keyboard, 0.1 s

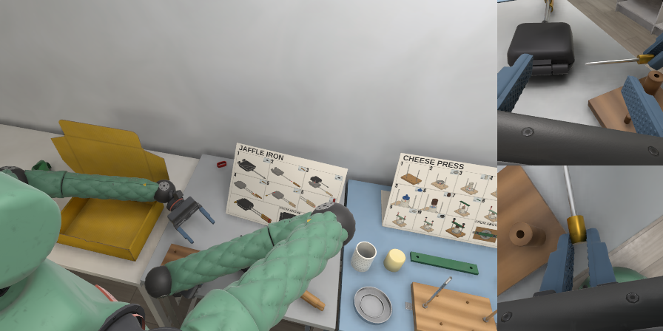R -181 1089 513, 35 85 40, 78 -3 -62, 15. L -176 1033 678, 71 27 -65, -70 20 -68, 90. Base. Camera 1136, 0 72 70, 100 1 0

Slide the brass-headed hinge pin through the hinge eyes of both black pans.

R> d4 f5 w4 i1 l1 x15
